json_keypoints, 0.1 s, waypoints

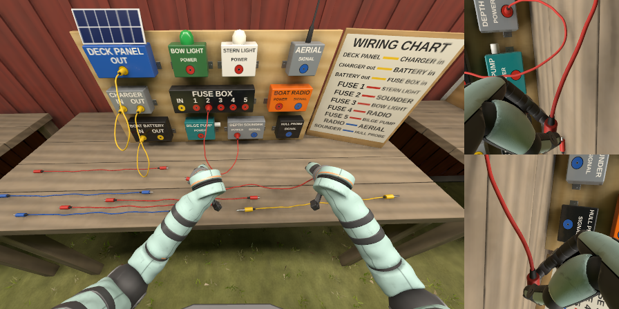R 529 -315 88, 27 -64 -72, 92 39 -1, 2, tips 12 30 104, 13 51 105, 6 37 56. L 517 140 87, 19 67 -72, -96 28 0, 3, tips 13 -27 104, 13 -49 105, 6 -37 55. Base. Head 0 36. Camera 152 -1 561, 72 0 -70, 0 -100 0
{"right": {"points": [496.9, -238.1, 174.4, 519.2, -319.7, 88.5, 539.2, -311.1, 88.3], "thumb": [12.4, 29.6, 104.4], "index": [13.0, 51.0, 105.4], "middle": [5.8, 36.8, 55.7]}, "left": {"points": [493.9, 59.6, 173.2, 505.8, 143.3, 87.2, 527.9, 136.9, 87.1], "thumb": [12.6, -27.4, 104.0], "index": [13.3, -48.9, 105.2], "middle": [5.7, -37.1, 54.8]}, "base": [0.0, 0.0, 0.000], "head": [-0.002, 0.631]}

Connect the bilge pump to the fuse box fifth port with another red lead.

{"right": {"points": [464.7, -219.5, 214.4, 503.1, -294.3, 128.2, 520.1, -282.4, 128.0], "thumb": [14.3, 46.6, 98.3], "index": [16.0, 34.8, 99.2], "middle": [5.8, 37.8, 52.8]}, "left": {"points": [460.7, 49.8, 210.3, 490.5, 128.4, 124.2, 508.1, 119.0, 124.0], "thumb": [14.8, -45.7, 97.9], "index": [16.2, -31.9, 98.2], "middle": [5.7, -38.1, 53.1]}, "base": [-0.3, -0.2, 0.000], "head": [-0.005, 0.628]}
